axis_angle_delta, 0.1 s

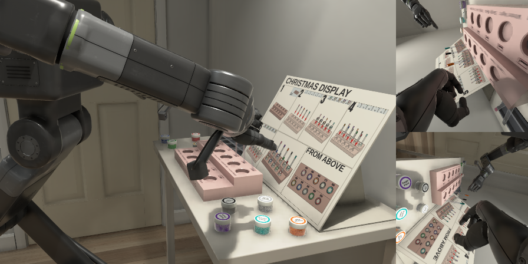R 533 -217 178, 71 50 -50, -58 82 0, 12, tips 15 28 124, 15 66 126, 6 44 74, -10 41 65, -22 39 59. L 444 180 130, 81 31 -49, -38 92 -5, 2, tips 18 -34 106, 19 -58 107, 7 -44 73, -10 -40 65, -21 -39 59. Base. Camera 488 -840 367, -13 96 -26, 99 13 0

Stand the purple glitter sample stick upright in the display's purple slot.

right position: 0.0 0.0 0.0; rotation: -0.58 0.81 -0.14 0.1; gripper: 1.2; index: 0.0 0.0 0.0; middle: 0.0 0.0 0.0; ring: 0.0 0.0 0.0; little: 0.0 0.0 0.0
left position: 0.1 4.1 -1.3; rotation: -0.32 0.95 0.00 9.7; gripper: 0.0; thumb: 0.0 -0.2 0.1; index: 0.0 0.0 0.0; little: 0.1 0.0 0.1
base: 0.0 0.0 0.0
